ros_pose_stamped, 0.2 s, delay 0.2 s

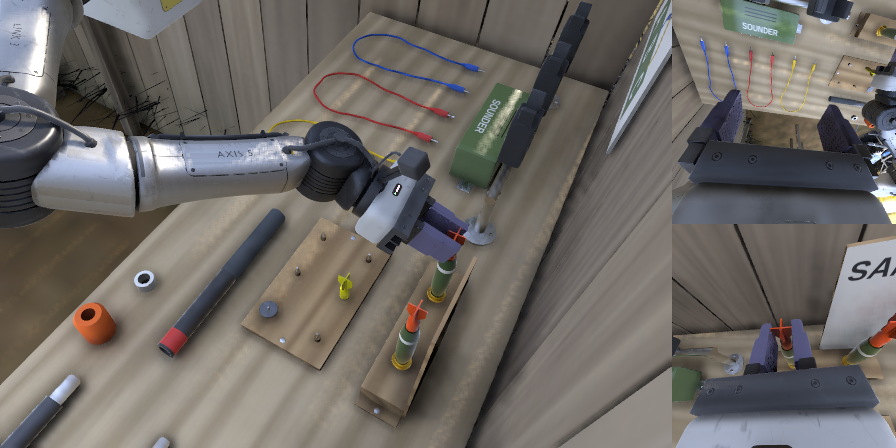R 665 -270 167, 94 7 -33, 8 -100 0, 21. L 583 14 368, 0 0 -100, 0 -100 0, 94. Base. Camera 718 -657 676, -28 53 -80, 87 50 2
right_pose: {position: {x: 0.6650, y: -0.2697, z: 0.1666}, orientation: {x: -0.816, y: -0.032, z: -0.576, w: 0.023}}
right_gripper: {position: 0.0208}
left_pose: {position: {x: 0.5829, y: 0.0142, z: 0.3678}, orientation: {x: 1.000, y: 0.000, z: 0.000, w: 0.000}}
left_gripper: {position: 0.0940}
base: {forward: 0.0000, left: 0.0000, turn_left: 0.000}

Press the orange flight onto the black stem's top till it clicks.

right_pose: {position: {x: 0.6650, y: -0.2698, z: 0.1634}, orientation: {x: -0.816, y: -0.032, z: -0.576, w: 0.023}}
right_gripper: {position: 0.0110}
left_pose: {position: {x: 0.5830, y: 0.0141, z: 0.3677}, orientation: {x: 1.000, y: 0.000, z: 0.000, w: 0.000}}
